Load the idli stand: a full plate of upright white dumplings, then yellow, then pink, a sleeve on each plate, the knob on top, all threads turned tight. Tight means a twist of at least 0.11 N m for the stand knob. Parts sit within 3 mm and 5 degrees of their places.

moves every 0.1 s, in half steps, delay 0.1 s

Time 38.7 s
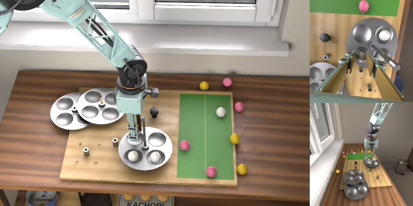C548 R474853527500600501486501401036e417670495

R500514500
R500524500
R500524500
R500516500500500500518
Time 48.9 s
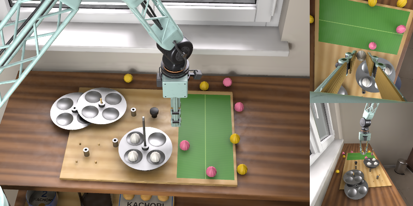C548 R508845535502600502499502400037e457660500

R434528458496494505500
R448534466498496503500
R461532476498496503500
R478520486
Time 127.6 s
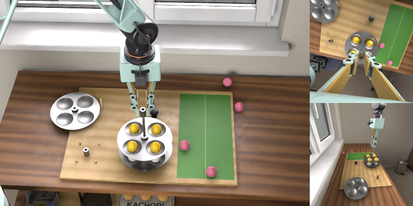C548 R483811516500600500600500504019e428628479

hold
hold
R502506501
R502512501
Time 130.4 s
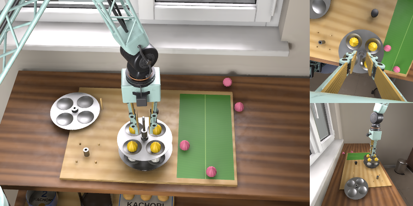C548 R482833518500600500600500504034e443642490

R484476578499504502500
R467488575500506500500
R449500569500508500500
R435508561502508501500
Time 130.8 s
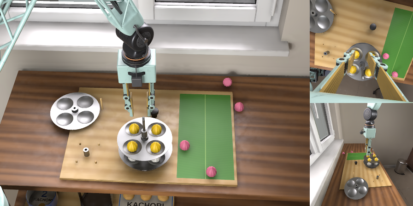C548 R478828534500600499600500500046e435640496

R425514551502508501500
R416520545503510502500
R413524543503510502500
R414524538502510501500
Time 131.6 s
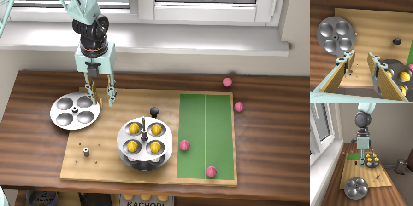C548 R442838553501600500599499486046e418643517

R417546538502512504500
R420550537500512503500
R422552537502512501500
R430554537503510502500
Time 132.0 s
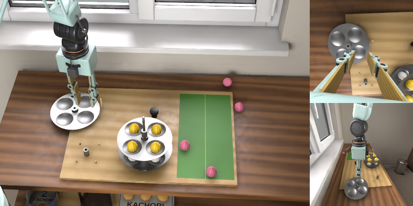C548 R425848561501600499597499477046e409649530

R443554530502510504500
R455546524502508504500
R475528514
hold
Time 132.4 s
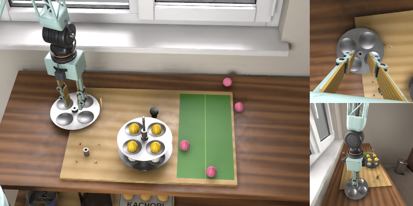C548 R413859567500600499596499470046e403658543

R501498498502500501500
hold
R500500500
hold
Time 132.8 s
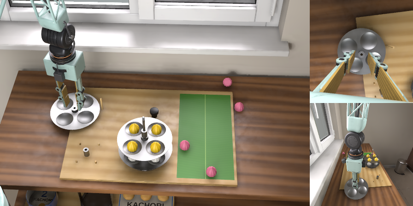C548 R413859567500600500596500470046e403659543

R500504500
R500514500
R502524501
R502528501
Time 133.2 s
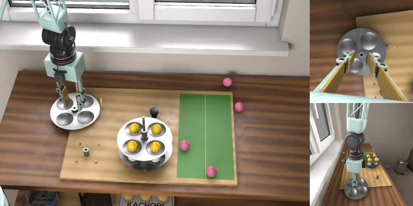C548 R413861567500600500595500470046e403660544

R500522500
R500512500
hold
hold
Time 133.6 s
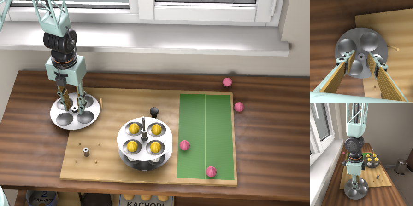C548 R413865567500600500596500470046e405664547

R500500500501500498469
hold
hold
hold
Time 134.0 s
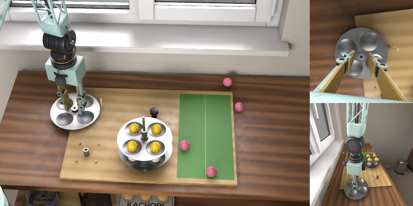C548 R413865567500600500596500470041e404664547

hold
hold
hold
hold
R500488500
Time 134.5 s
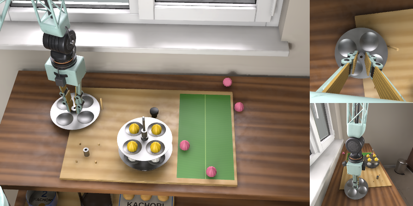C548 R413865567500600500596500470025e404664547

R500476500
R500462500
R500452500
R500446500
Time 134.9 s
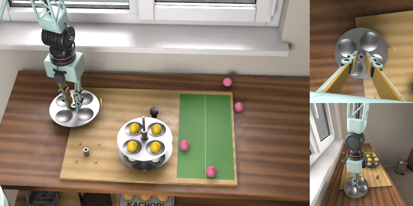C548 R413859567501600500595500470025e403660544

R500446500499500502500
R502450501
R502448497
R517444488500502500500
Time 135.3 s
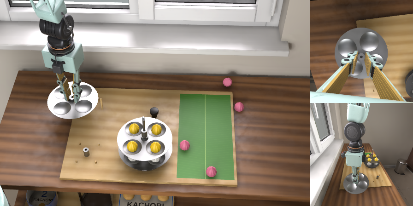C548 R413848567500600500596500470025e400651537

R535442476500504500500
R550438463499506502500
R560436457500508500500
R567436450498510499500
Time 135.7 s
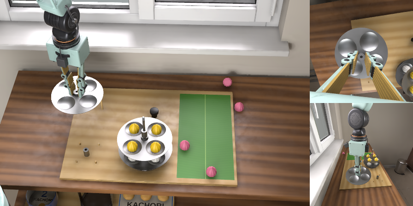C548 R421835561499600501594501467025e402641525

R571438448497510498500
R572438447497508498500
R573440445497508498500
R571444448497508498500
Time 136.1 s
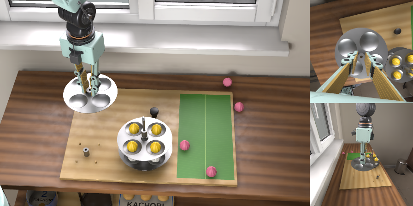C548 R437821550499600501592501461025e407632508

R565452453497508498500
R554460461497508498500
R543468470497506498500
R525482484
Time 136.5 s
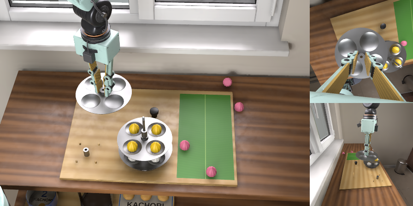C548 R450811541499600501590501456025e410626495

hold
hold
hold
R524494481
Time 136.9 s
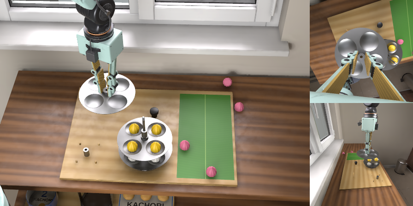C548 R451810539500600500589500455025e410625493

R552490461
R572488447
R582488444
R585490439
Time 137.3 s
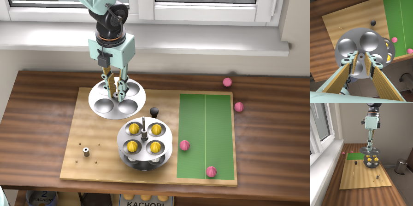C548 R463808531499600501589502455025e415625487

R584492438
R575498446498500496500
R561506455
R535516474
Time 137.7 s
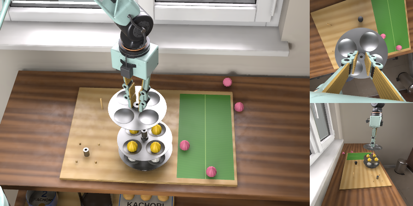C548 R480807519498600501589502455025e424626479

R512522491
R499516502
hold
hold
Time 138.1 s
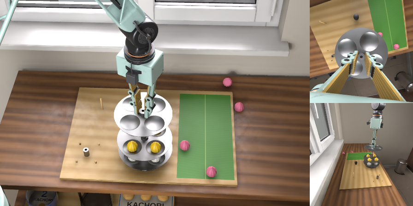C548 R483811516500600500589500455025e428628479

hold
R500506500
R500512500
R502518501
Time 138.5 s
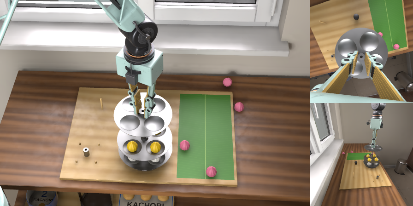C548 R483811516500600500589500455025e428628480

R500520500
R500520500
R500518500
R500512500
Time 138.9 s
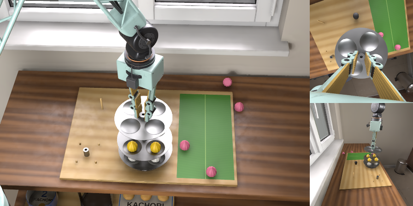C548 R483816516500600500589500455025e431630481

hold
hold
hold
R500520500500498500500
R500540500
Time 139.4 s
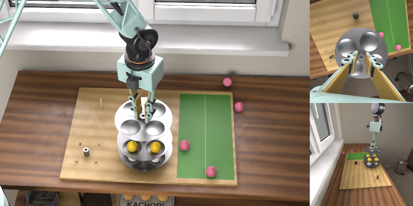C548 R483817517500600500589500455025e432631482

R500554500
R498552499
R500538500
R500522500500500500521
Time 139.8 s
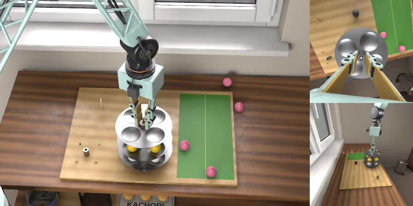C548 R483827516500600500590500456025e439637487

hold
hold
hold
hold
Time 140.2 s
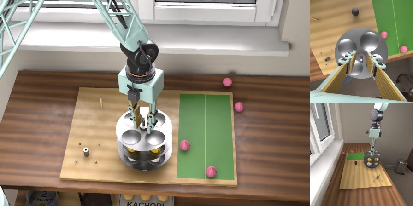C548 R483830516500600500590500456044e440639488

R502500501
hold
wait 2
R500482500
R502464504500502500508
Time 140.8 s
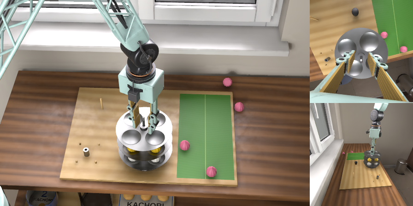C548 R483830517500600500590500456046e441639488

R510458523500506500500
R525470544500512500500
R549482554500518500500
R568490556500520500500
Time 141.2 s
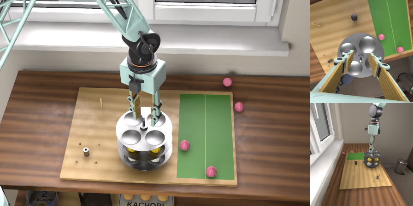C548 R485823521500600500588500452054e437636487

R582504554500522500500
R587518547500524500500
R583534532501524498500
R576550519502524497500
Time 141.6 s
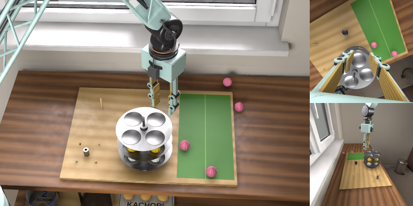C548 R502823533499600499578500438054e444644492

R561568498504522495500
R546584482504520495500
R530592470502518497500
R519594462502516497500
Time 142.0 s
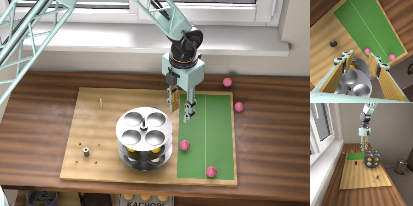C548 R515836533498600499567500426054e457657496

R510586457502514497500
R503572462501510496500
R501540478
R498514493
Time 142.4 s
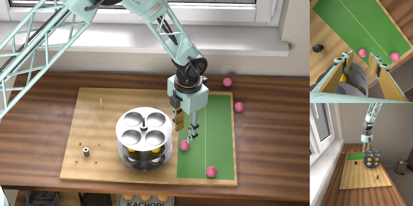C548 R518854526499600500559501419054e467668495

hold
R500500500
R500504500
R500522500
